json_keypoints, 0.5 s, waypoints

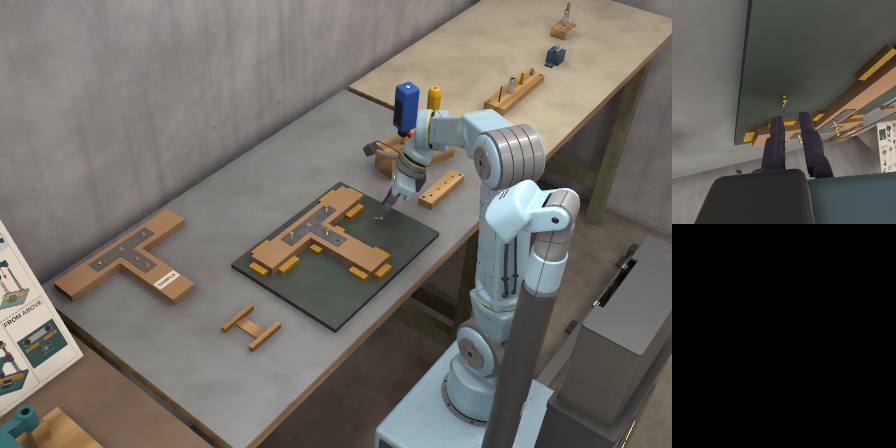R 408 -116 45, 25 40 -88, -56 81 20, 16. Base. Camera -302 950 1107, 47 -58 -66, -77 -63 1
{"arm": {"points": [377.8, -163.0, 150.8, 418.4, -130.0, 41.3, 398.4, -101.1, 48.5]}, "base": [0.0, 0.0, 0.000]}

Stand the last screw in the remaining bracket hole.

{"arm": {"points": [323.5, -137.7, 114.0, 410.4, -128.8, 29.8, 399.6, -94.5, 30.0]}, "base": [-0.1, 0.0, 0.000]}
